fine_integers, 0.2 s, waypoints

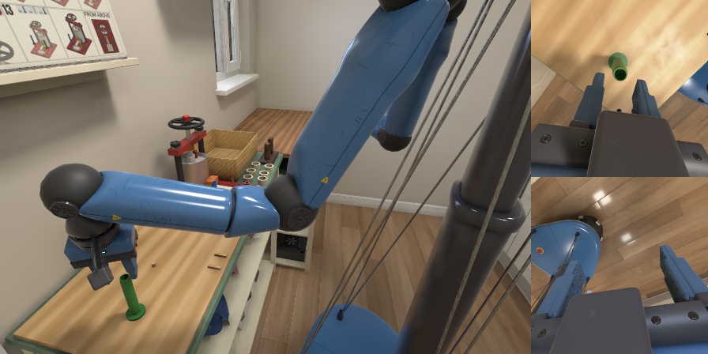R 323 -467 142, 0 0 -100, 0 -100 0, 94. L 462 512 149, 19 -17 -97, -66 -75 0, 37. Base. Camera 27 688 557, 46 -75 -47, -85 -53 1
32296,-46652,14182,-31414,8,-14,9400,46176,51174,14912,28300,-10715,3741,3669,0,0,0

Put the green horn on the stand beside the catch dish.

32309,-46659,14174,-31414,8,-17,9400,46475,50885,13679,28322,-10709,3729,3669,20,-5,-1
